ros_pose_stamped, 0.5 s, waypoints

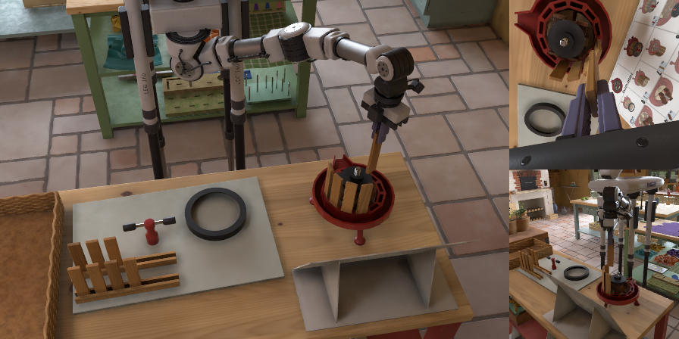R 704 434 394, 0 -1 -100, 87 49 0, 9. Base. Camera 1698 -50 1439, -66 11 -74, 16 99 0
pose: {position: {x: 0.7043, y: 0.4345, z: 0.3938}, orientation: {x: 0.504, y: 0.864, z: -0.002, w: 0.003}}
gripper: {position: 0.0091}
base: {forward: 0.0000, left: 0.0000, turn_left: 0.000}

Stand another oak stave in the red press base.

pose: {position: {x: 0.7043, y: 0.4695, z: 0.2824}, orientation: {x: 0.497, y: 0.868, z: 0.002, w: 0.000}}
gripper: {position: 0.0001}
base: {forward: -0.0001, left: -0.0001, turn_left: 0.000}
